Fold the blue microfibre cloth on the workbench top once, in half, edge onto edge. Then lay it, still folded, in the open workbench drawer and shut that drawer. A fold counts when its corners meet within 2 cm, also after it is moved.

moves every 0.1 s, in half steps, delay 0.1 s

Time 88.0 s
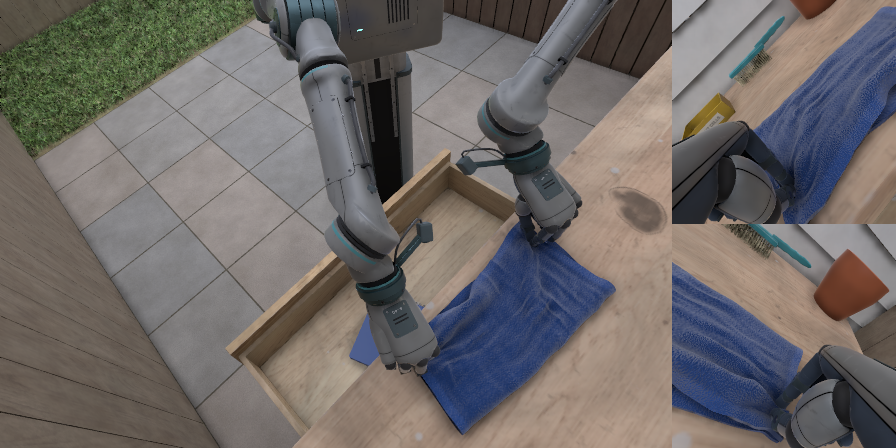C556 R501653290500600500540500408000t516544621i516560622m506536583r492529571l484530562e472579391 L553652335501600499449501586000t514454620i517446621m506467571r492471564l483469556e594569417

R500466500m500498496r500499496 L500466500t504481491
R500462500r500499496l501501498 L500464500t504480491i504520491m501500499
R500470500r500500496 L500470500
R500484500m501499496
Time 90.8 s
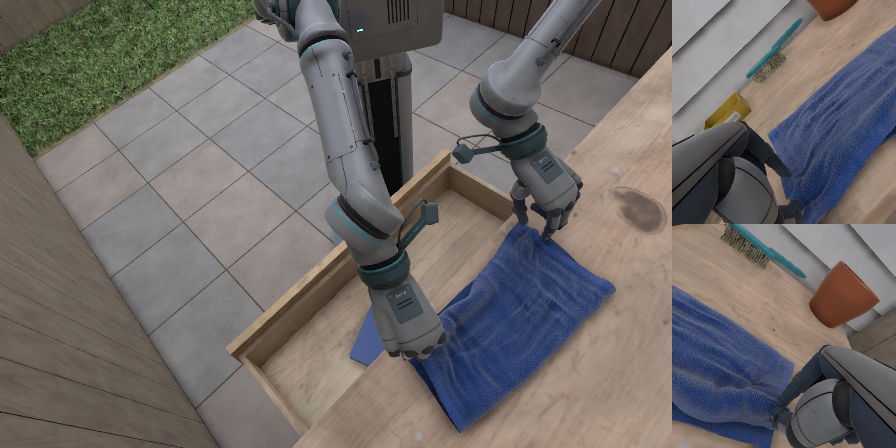C556 R503644291500600500540500408000t516545621i516561622m507533571r492529564l483532556e473573394 L553646337502600497442504581011t515472622i515428623m506464587r491468578l481468570e593566418

Lt500499500i500502500m501500500r500501500l501500500
Li499500500
Lt500503501i499498501m500500501
Li500500501
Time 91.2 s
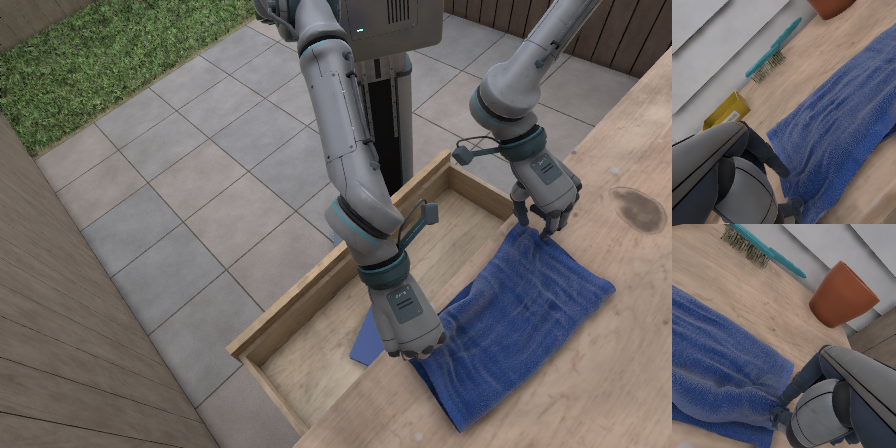C556 R503644291500600500540500408000t516545621i516561622m507533571r492529564l483532556e473573394 L553646337502600497442504581008t515470622i515430623m507464586r491469578l482468570e593566418

Lt500501500i500503500r500500499
L500502500t501495498i501506499m500500499
L500508500t500499500i500503500m500499500
L500516500t500501500i500501500m500499500
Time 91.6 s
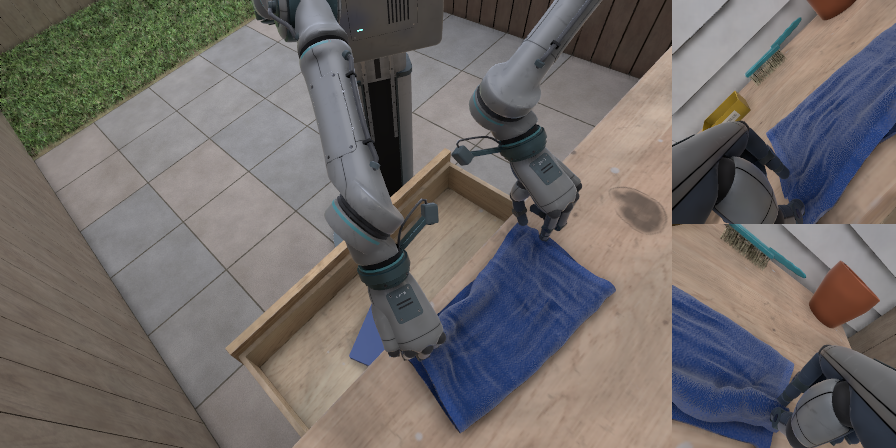C556 R503644291500600500540500408000t516545621i516561622m507533571r492529564l483532556e473573394 L553646337502600497442504581008t515471622i515432623m506464587r491469578l482468570e593566418

L500524500i499499500m500500501
L500526500
L500520500i500501500
L500512500
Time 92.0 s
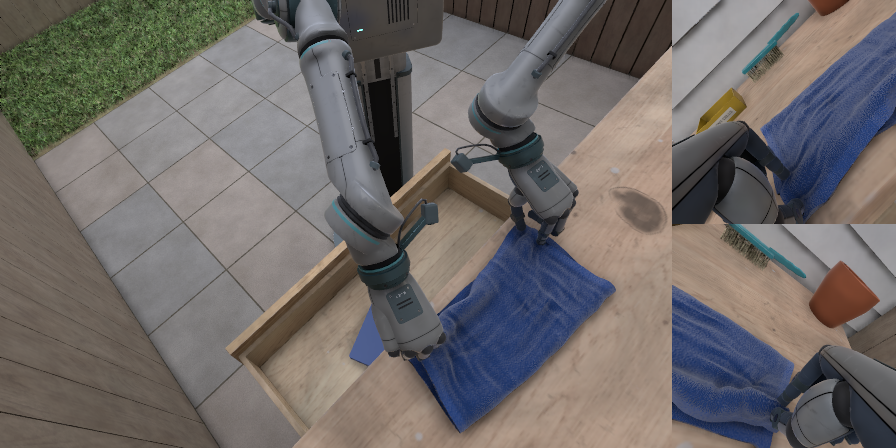C556 R503644291500600500540500408000t516545621i516561622m507533571r492529564l483532556e473573394 L553651337502600497442504581009t515471622i515432623m506463587r491469578l482468570e592568417

L500506500m500500499
hold
Li500501500
Lt500500501
hold
L500504500i500501500
Li500502500
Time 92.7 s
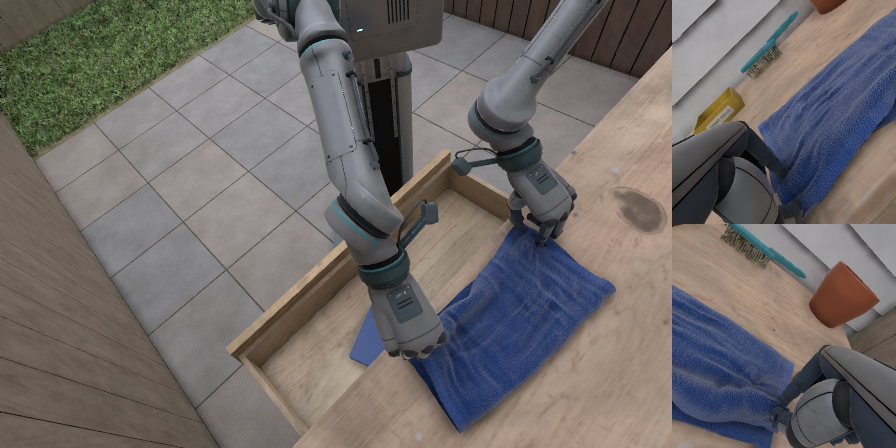C556 R503644291500600500540500408000t516545621i516561622m507533571r492529564l483532556e473573394 L553652337502600496442504581008t515471622i515433623m506464586r491469578l482468570e592569416

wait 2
Lt500494500i501506499
hold
Lt500494500i500504500
Lt500495500i500499500
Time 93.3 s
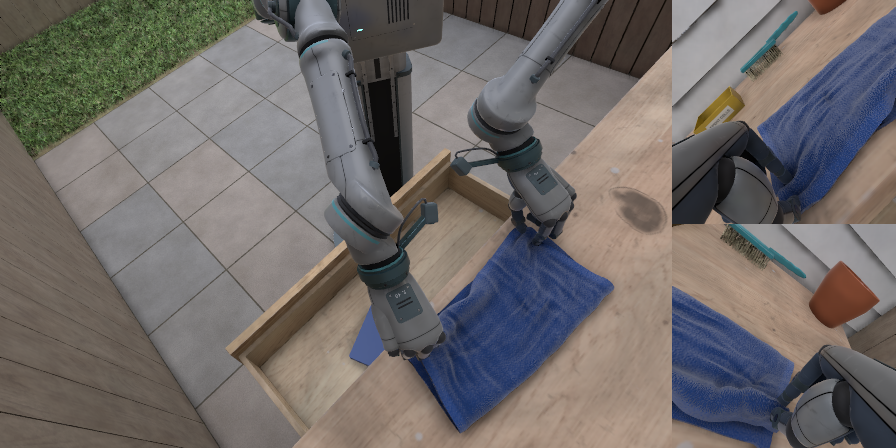C556 R503644291500600500540500408000t516545621i516561622m507533571r492529564l483532556e473573394 L552652337502600496442504581001t515467622i516438622m506464586r491469578l482468570e592569416

Lt500496499i500499500
Lt500495500i500501500
Li500499501
L500504500t500496500
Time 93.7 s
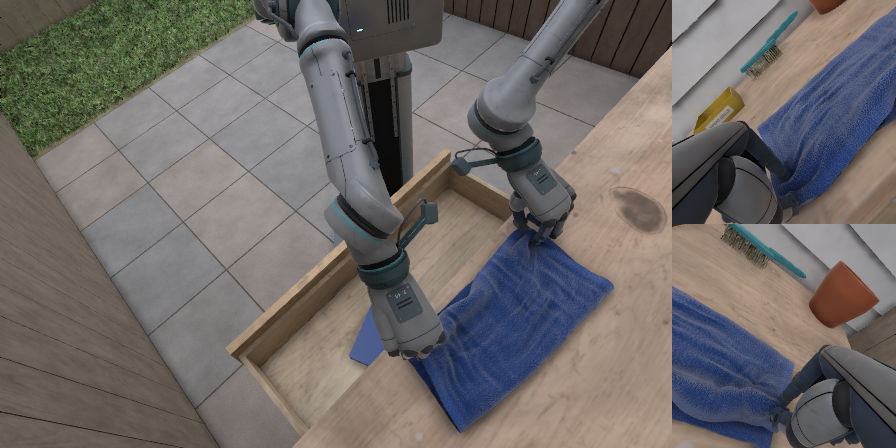C556 R503644291500600500540500408000t516545621i516561622m507533571r492529564l483532556e473573394 L552652337502600496442504581000t515462622i516438622m506464586r491469578l482468570e592569416

Lt500495499i500503499
Lt500494499i500504499
Li500502500
Li499497501
Lt500495499i500498500
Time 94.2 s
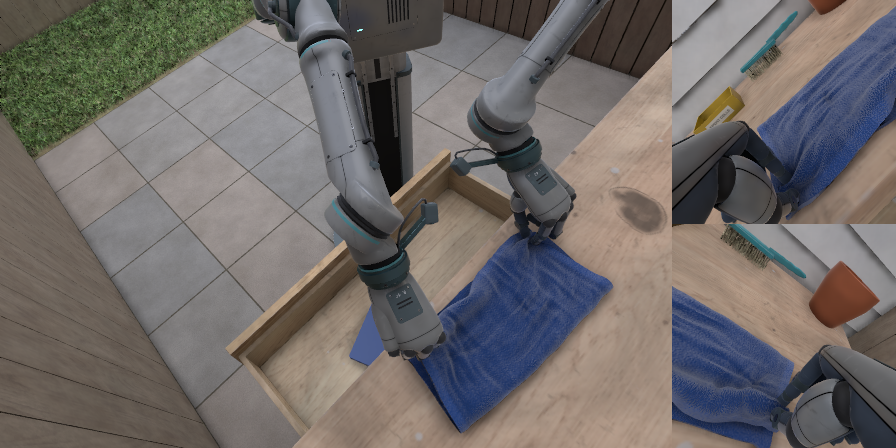C556 R503644291500600500540500408000t516545621i516561622m507533571r492529564l483532556e473573394 L552652337502600496442504581000t515460623i516439622m506463587r491469578l482468570e592569416

Lt500495499i500503499m500501500
Li500501500
Lt500494499i500498500
hold
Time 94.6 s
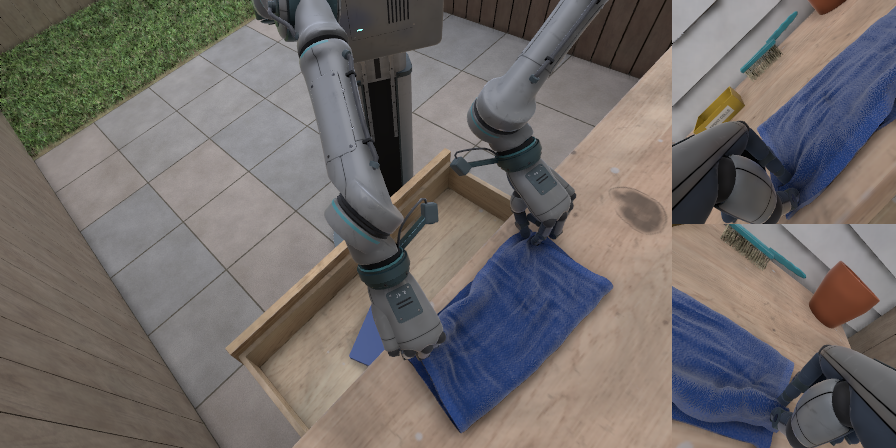C556 R503644291500600500540500408000t516545621i516561622m507533571r492529564l483532556e473573394 L552652337502600496442504581000t515459623i516438622m506463587r491469578l482468570e592569416

Lt500496499i500499500
Lt500499499i499497501
hold
Li500499500
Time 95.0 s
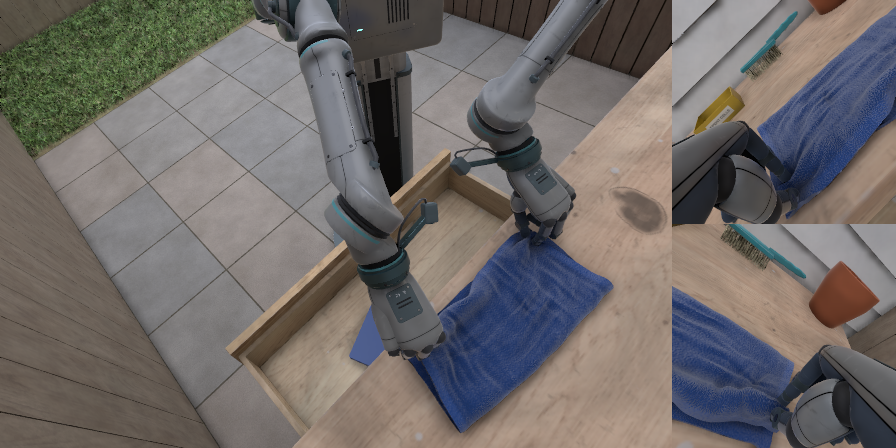C556 R503644291500600500540500408000t516545621i516561622m507533571r492529564l483532556e473573394 L552652337502600496442504581000t515459623i515436622m506463587r491469578l482468570e592569416

Lt500499499i500502500
hold
Li500501500
Lt500500499i500503500
Li501505499
Lt500501500
Lt500501500
Lt500501500i500498500
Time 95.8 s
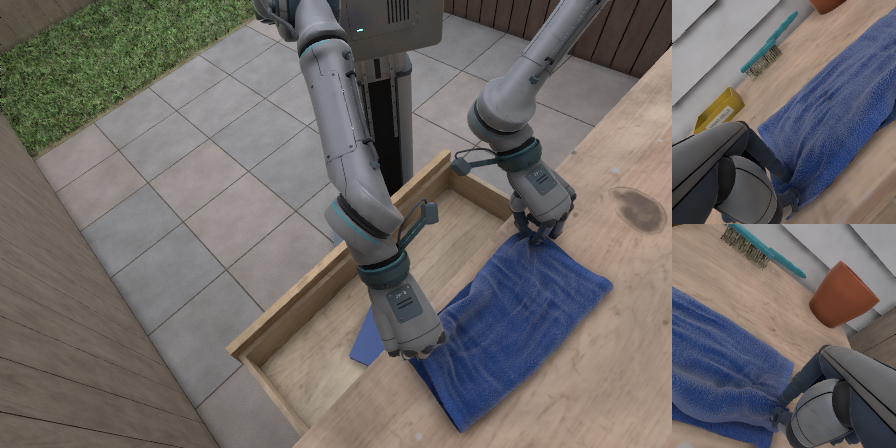C556 R503644291500600500540500408000t516545621i516561622m507533571r492529564l483532556e473573394 L553652337502600496442504581000t515461622i516439622m506464587r491469578l482468570e592569416

hold
Lt500501501i499497501
Lt501496498i500499500m500500499
Lt502488495i501508498m500502496r500501496l501500497
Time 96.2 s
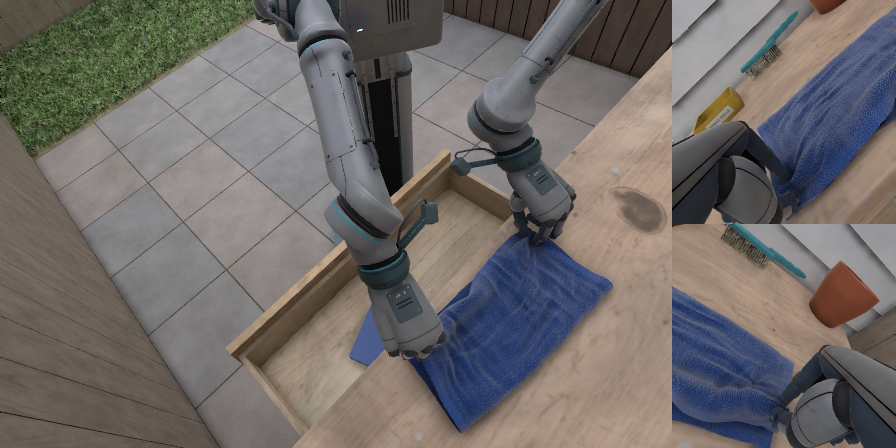C556 R503644291500600500540500408000t516545621i516561622m507533571r492529564l483532556e473573394 L552652337502600496442504581000t515461622i516438622m506464587r491469578l482468570e592569416

Lt503480490i503517495l502501496
Lm500502496r500501496
Lt502483492m500502496r500501496l502501496
Lm501502496r500501496l501501496
Lm501502496r500501496l501501496
